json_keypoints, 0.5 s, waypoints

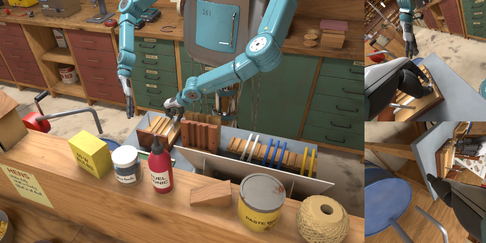R 473 -320 73, 73 -33 -60, 17 94 -31, 28, tips 55 104 74, 27 143 97, 4 150 106. L 386 -35 61, -8 -2 -100, -24 97 0, 6, tips 15 -32 124, 16 -62 125, 7 -44 66. Base. Camera 1099 591 835, -59 -49 -64, -59 80 -6
{"right": {"points": [385.8, -280.4, 145.4, 469.0, -342.4, 80.5, 477.0, -297.7, 65.7], "thumb": [55.2, 103.8, 74.1], "index": [26.7, 143.0, 97.1], "middle": [4.3, 150.0, 106.4]}, "left": {"points": [395.1, -32.2, 181.1, 383.0, -22.3, 61.4, 389.2, -47.5, 61.5], "thumb": [14.9, -32.1, 124.3], "index": [15.8, -61.8, 125.5], "middle": [6.7, -44.1, 66.4]}, "base": [0.0, 0.0, 0.000]}

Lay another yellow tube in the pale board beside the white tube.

{"right": {"points": [385.8, -280.4, 145.4, 469.0, -342.4, 80.5, 477.0, -297.9, 65.7], "thumb": [55.3, 103.8, 74.0], "index": [26.8, 143.0, 97.1], "middle": [4.3, 153.1, 102.2]}, "left": {"points": [395.1, -32.2, 190.0, 383.1, -22.6, 70.3, 389.0, -47.1, 70.4], "thumb": [14.9, -32.6, 124.3], "index": [15.7, -61.7, 125.5], "middle": [5.7, -43.7, 73.5]}, "base": [-0.1, 0.0, 0.000]}
